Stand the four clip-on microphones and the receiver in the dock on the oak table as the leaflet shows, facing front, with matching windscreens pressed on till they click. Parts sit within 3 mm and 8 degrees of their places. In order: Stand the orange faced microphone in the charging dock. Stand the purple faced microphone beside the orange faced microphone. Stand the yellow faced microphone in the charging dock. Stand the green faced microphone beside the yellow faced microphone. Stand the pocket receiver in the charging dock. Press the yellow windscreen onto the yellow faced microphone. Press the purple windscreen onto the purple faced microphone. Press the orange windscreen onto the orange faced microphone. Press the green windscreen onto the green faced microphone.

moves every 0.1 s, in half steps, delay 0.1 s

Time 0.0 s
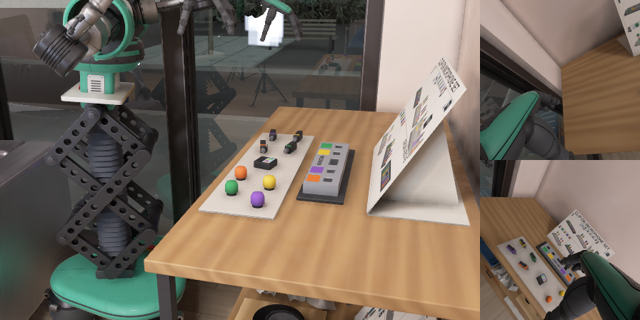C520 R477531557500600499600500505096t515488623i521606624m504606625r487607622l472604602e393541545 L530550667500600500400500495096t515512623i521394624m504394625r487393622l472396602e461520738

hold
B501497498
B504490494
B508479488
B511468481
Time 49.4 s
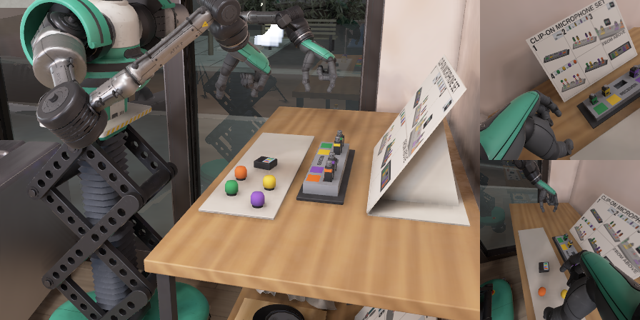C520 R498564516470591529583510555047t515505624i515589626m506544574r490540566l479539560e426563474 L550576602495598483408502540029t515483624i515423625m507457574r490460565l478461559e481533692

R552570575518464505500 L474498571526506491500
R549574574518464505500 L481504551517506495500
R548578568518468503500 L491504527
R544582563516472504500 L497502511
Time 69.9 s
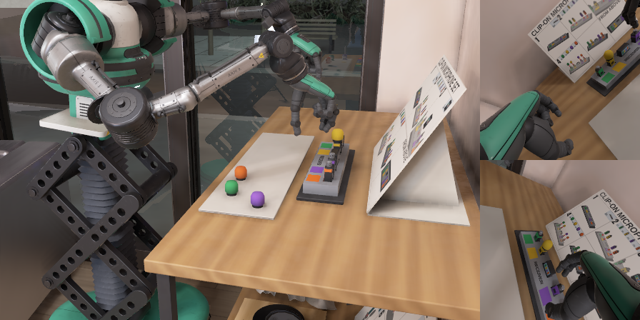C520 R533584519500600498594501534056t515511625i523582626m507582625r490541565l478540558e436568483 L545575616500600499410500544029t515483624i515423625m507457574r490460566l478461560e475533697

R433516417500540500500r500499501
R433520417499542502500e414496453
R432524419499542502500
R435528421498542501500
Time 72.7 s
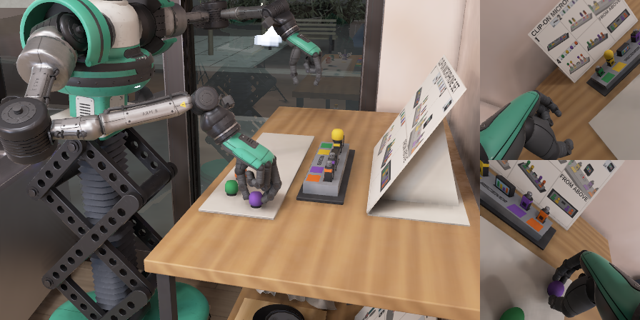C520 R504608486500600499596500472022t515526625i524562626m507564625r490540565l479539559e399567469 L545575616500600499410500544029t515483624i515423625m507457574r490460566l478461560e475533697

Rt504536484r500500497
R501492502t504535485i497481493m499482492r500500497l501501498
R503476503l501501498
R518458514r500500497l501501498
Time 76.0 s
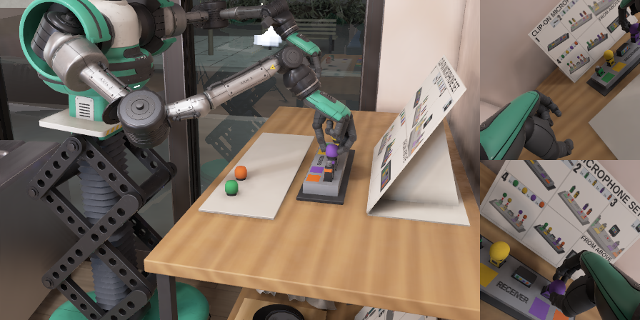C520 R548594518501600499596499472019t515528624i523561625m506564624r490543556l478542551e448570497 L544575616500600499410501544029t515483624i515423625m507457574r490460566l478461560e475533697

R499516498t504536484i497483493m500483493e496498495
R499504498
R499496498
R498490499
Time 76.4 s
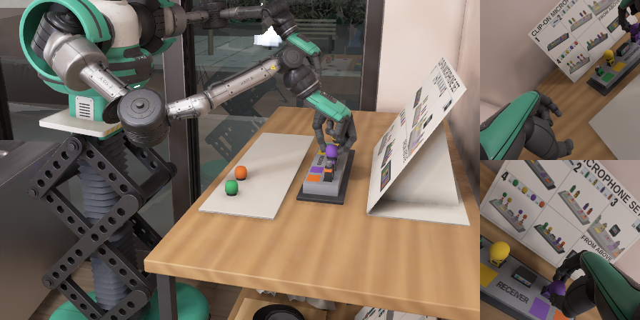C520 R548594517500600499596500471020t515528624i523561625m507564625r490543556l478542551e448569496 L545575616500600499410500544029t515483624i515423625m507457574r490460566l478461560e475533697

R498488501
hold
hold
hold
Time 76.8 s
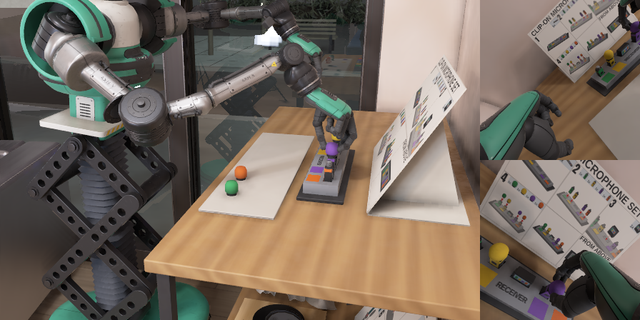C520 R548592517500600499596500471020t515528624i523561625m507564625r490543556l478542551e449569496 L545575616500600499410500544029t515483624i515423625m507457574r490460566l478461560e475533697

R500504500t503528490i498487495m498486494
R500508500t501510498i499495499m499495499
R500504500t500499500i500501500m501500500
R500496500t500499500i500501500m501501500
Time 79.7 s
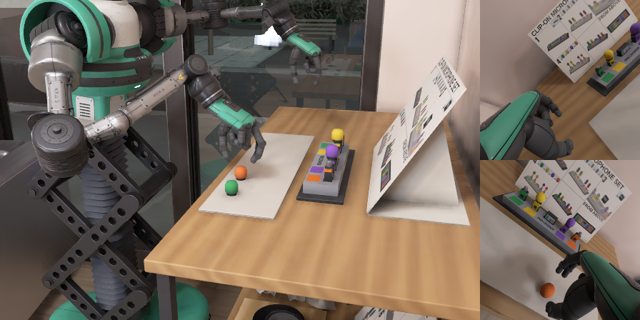C520 R496601524500600498596499471048t515515624i524578625m506578625r490540566l479539559e410578477 L545575616500600499410500544029t515483624i515423625m507457574r490460566l478461560e475533697

R501530502t500504500i500495500m500495500e491500498
R499526502t500504500i500495500m500495500
R500518500t500504500i500495500m500495500
R500512500t500504500i500495500m500495500
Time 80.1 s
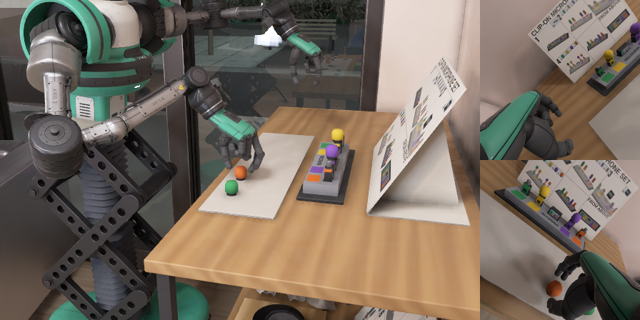C520 R496607524500600499596499471037t515520625i524572625m506572625r490540566l479539559e409578477 L545575616500600499410500544029t515483624i515423625m507457574r490460566l478461560e475533697

Rt500504500i500495500m500495500
Rt500505500i500495500m500495500
Rt499505500i500495500m500495500
Rt499505500i500495500m500495500
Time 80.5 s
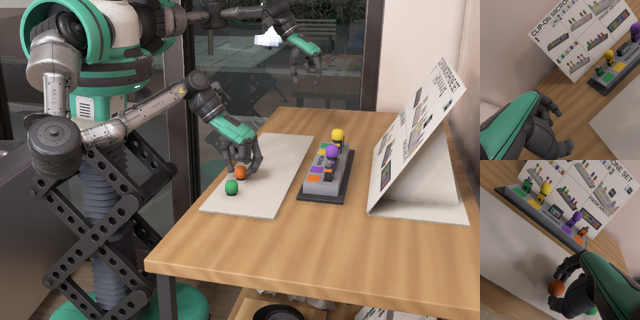C520 R496608524501600499596499471026t516525625i524566625m506566626r490540566l479539559e408578477 L545575616500600499410500544029t515483624i515423625m507457574r490460566l478461560e475533697

Rt499500500i500495500m500499500
Rt500502500i500499500m500498500
R500498500t501516496i499494498m500493497r500500499l500500499
R501484498t503529490i498489496m499487494r500500497l500500497
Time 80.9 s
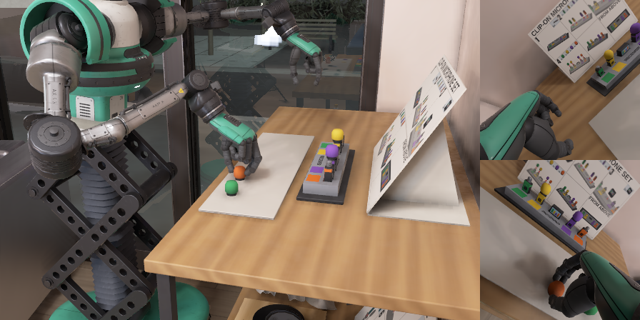C520 R496608524501600499596499471024t515525625i524563626m506565626r490540566l479539559e408578477 L545575616500600499410500544029t515483624i515423625m507457574r490460566l478461560e475533697

R509468495t503528490i498488496m499487494l501500497
R530450488i498487496m499486494r500500497
R552440479501500502500m500485494r500500497l501501498
R569442473l500500498
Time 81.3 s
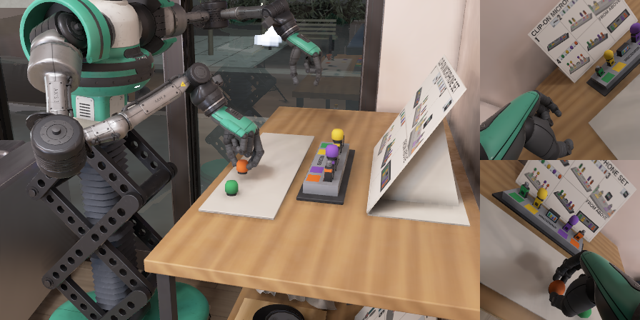C520 R500601522501600499596499471019t516529624i524561625m505565626r491540563l479539556e415577478 L545575616500600499410501544029t515483624i515423625m507457574r490460566l478461560e475533697

R578452468t502525491r500500497l500500498
R584462466r500500497l500500498
R588468465499498498500t502528489i498486494m500483492l500501498
R589476463t503532487i497485494m500481491r499501497l500501498
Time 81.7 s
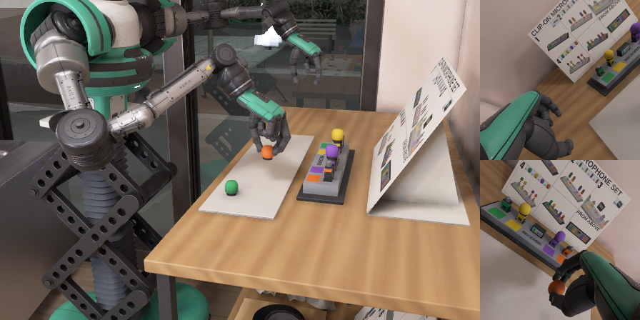C520 R516592516499600499596500471019t516529624i524561625m506565626r491540559l479540553e427574481 L545575616500600499410500544029t515483624i515423625m507457574r490460566l478461560e475533697

R591482462501500498500t503535485i497483493m499479490l500501498
R592488464i497484494
R588494465r500501499l500501499
R571500472r500502499
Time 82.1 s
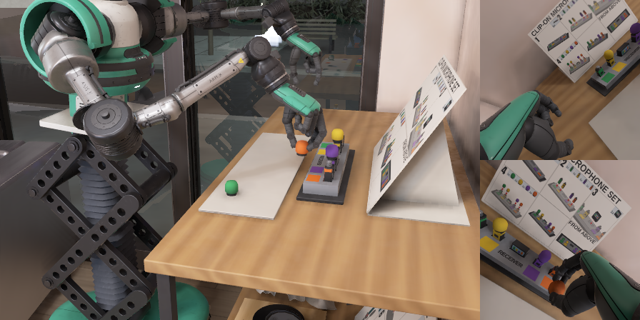C520 R535588508499600500596501471018t515529624i524560625m504564626r490541557l478541551e439570487 L545575616500600499410500544029t515483624i515423625m507457574r490460566l478461560e475533697

R550504480
R526504489
hold
hold
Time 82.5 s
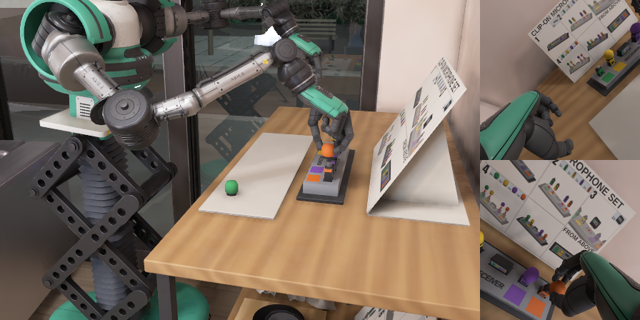C520 R544588504500600500596500471017t516529624i525559625m503564626r490542556l478542551e443568489 L545575616500600499410500544029t515483624i515423625m507457574r490460566l478461560e475533697

hold
hold
hold
R500502500
hold
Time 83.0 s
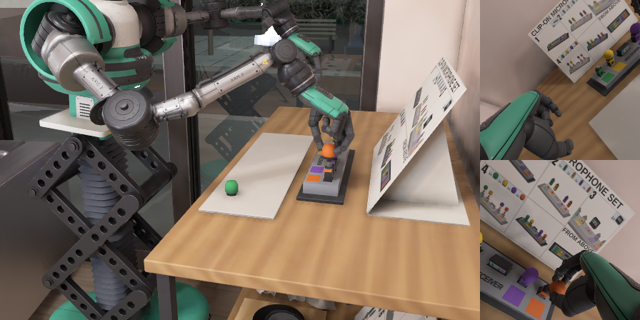C520 R544588504500600499596499471017t516529624i525559625m503564626r490542556l478542551e443568489 L545575616500600499410500544029t515483624i515423625m507457574r490460566l478461560e475533697

Rt502534485
hold
hold
R501502502
R501504504
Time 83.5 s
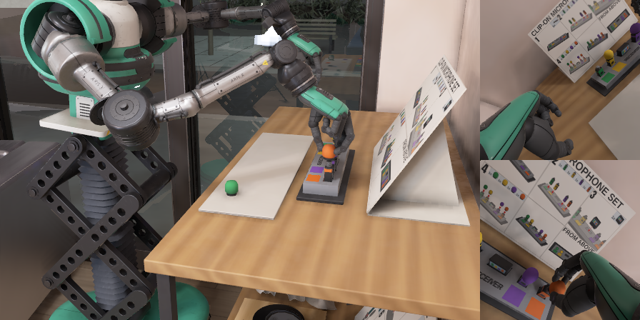C520 R544589504500600499596499471017t515530624i524558625m503564626r490542556l478542551e443568489 L545575616500600499410500544029t515483624i515423625m507457574r490460566l478461560e475533697

R501506504t501534485m502479489
R501506502
R501510502
R500516500
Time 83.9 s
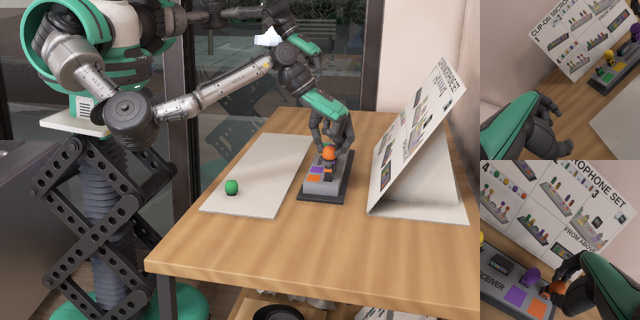C520 R544590505500600499596499471017t514530624i524557624m505565626r490542556l478542551e443569490 L545575616500600499410500544029t515483624i515423625m507457574r490460566l478461560e475533697

R500522500
R499524498
R500526500
R498530501
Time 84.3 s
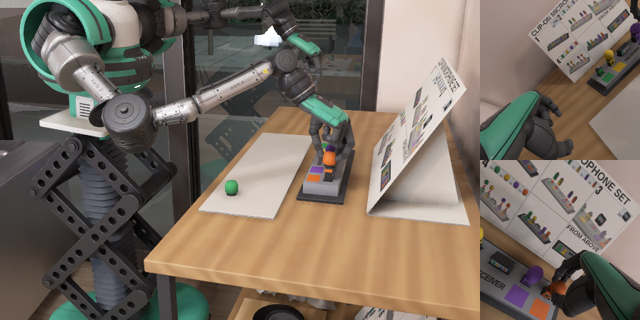C520 R545593505501600499596498471017t512529624i524557624m505565625r490542556l478542551e442570490 L545575616500600499410501544029t515483624i515423625m507457574r490460566l478461560e475533697

R498532499t506534485
R499528496e495502495
R499516496t507535485m500481492
R499506496
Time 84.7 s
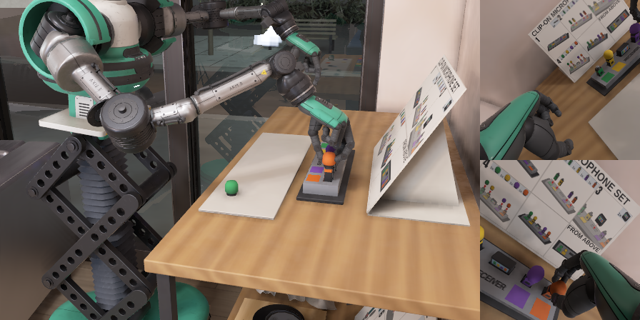C520 R544594505502600499596498471017t512529624i525557624m505565625r490542556l478542551e442570489 L544575616500600499410501544029t515483624i515423625m507457574r490460566l478461560e475533697

R498496499
R498490499
hold
R500492500t505528489i497490495m500483493r500501499
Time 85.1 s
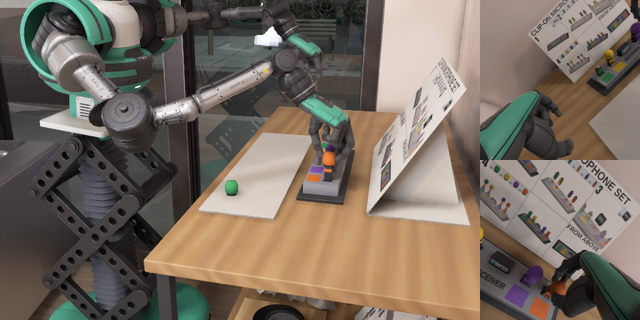C520 R544593505501600499596499471018t512529624i525558625m505565626r490542556l478542551e442569489 L545575616500600499410500544029t515483624i515423625m507457574r490460566l478461560e475533697

Rt505525491i497491496m500485494
hold
hold
hold
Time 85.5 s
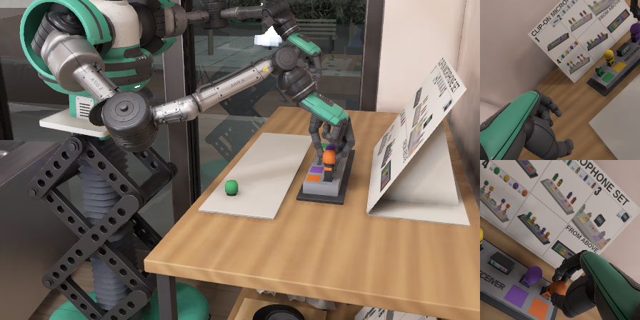C520 R544592505501600499596499471018t513529624i524559624m505565626r490543555l478542551e443569489 L545575616500600499410500544029t515483624i515423625m507457574r490460566l478461560e475533697

R498504501t502513496i498495498m501492497
R498508501t499500500i500499500m500499500
R498504501t500499500i500501500m500501500
R500496500t500499500i500502500m500501500
R500486500t501499500i500503500m500502500
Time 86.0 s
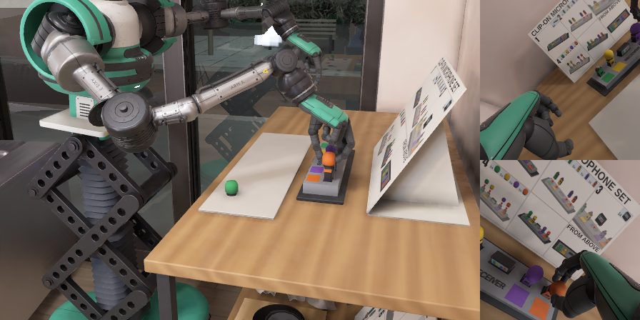C520 R544593505500600499596499471022t512527624i525560625m505567626r490543555l478542551e442569489 L545575616500600499410500544029t515483624i515423625m507457574r490460566l478461560e475533697

R498478499t501498500i500503500m500502500
R483464498t501492500i500511500m500508499r500498504l500499503
R464458497t501488500i500516501m501512499r500499503
R439464496t502487500i499517500m501513499r500498507l501498506
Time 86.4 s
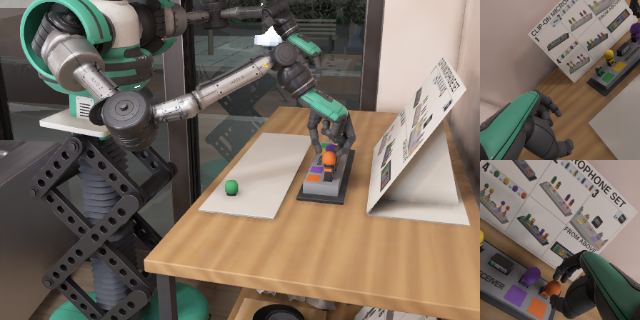C520 R542588505501600499596499471033t513522624i525568625m505572626r490542557l478541552e441568487 L545575616500600499410500544029t515483624i515423625m507457574r490460566l478461560e475533697

R417478492i499511500m501507500r500499504l500499503
R404492491t501496500l500500503
R402502492r500500502l500500502e421506455
R403512494499500502500r500500502e417500456
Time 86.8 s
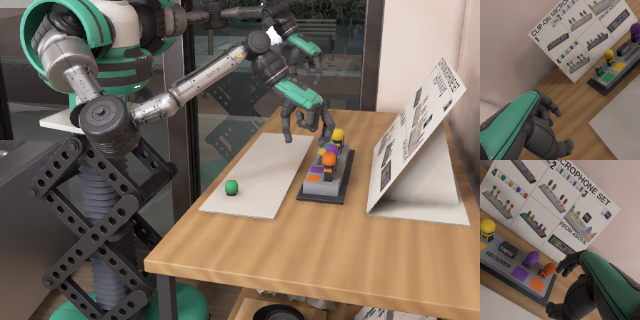C520 R526584504501600499596499471055t515512624i524582625m506582625r490541562l478540557e428570479 L545575616500600499410500544029t515483624i515423625m507457574r490460566l478461560e475533697

R405518493r500500502
R405524493r500500502l500500501
R407530494
R414540495r500500502
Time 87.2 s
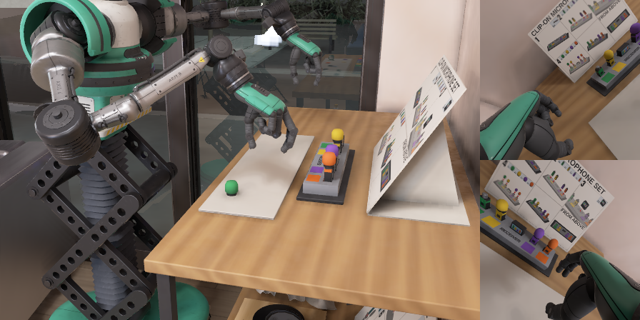C520 R506588503501600499596499471055t515512624i524582625m506582625r490541565l478540558e409569471 L545575616500600499410500544029t515483624i515423625m507457574r490460566l478461560e475533697

R422546495
R441546496l501499501
R460540499498500501500
R481524499
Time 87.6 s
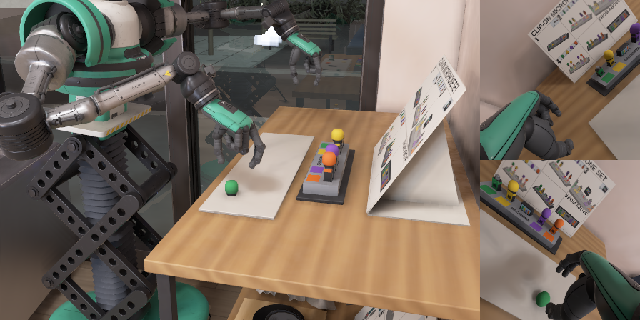C520 R492597502501600499596499472055t515512624i524582625m506582625r490541566l479539559e394563467 L545575616500600499410501544029t515483624i515423625m507457574r490460566l478461560e475533697

hold
R500500500
hold
R500502500t500503500i500497500m500497500
R500510500t500505500i500495500m500495500
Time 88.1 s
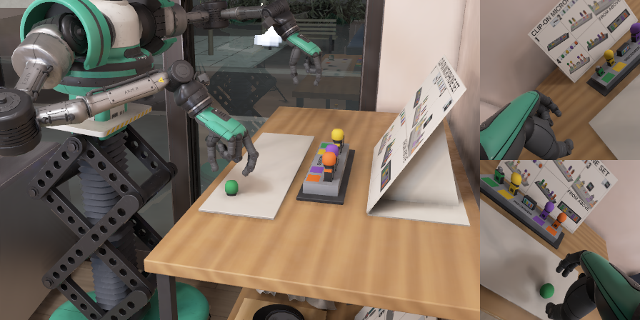C520 R491599502500600498596499472055t515512624i524582625m506582625r490541566l479539560e393563467 L545575616500600499410500544029t515483624i515423625m507457574r490460566l478461560e475533697

R501520502502500501500t500505500e498498499
R501528502t500505500i500496500m500495500
R500530500t500504500i500496500m500495500
R500530500t500504500i500496500m500495500
